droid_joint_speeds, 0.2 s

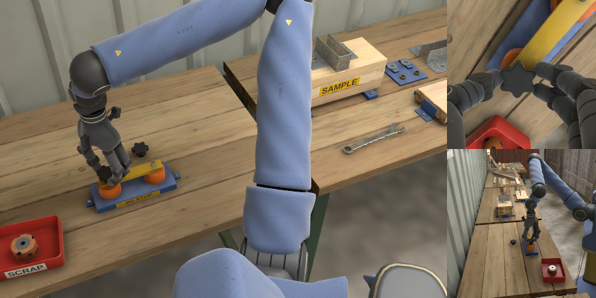R joints -2 133 9 126 -65 36 -22, 522 -483 104, 0 0 -100, -94 33 0, 38, tips 0 -35 177, 15 25 178, -15 26 179. Torso joints 460. Base. Camera 63 290 1035, 14 -69 -71, -98 -20 0

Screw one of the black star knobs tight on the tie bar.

[-0.02, -0.09, 0.09, -0.01, -0.10, 0.00, 1.63, 0.85, 0.000, -0.014, -0.006, 0.000, -0.017, -0.004, 0.000, -0.040, -0.010, 0.000, 0.000, 0.000, 0.00]
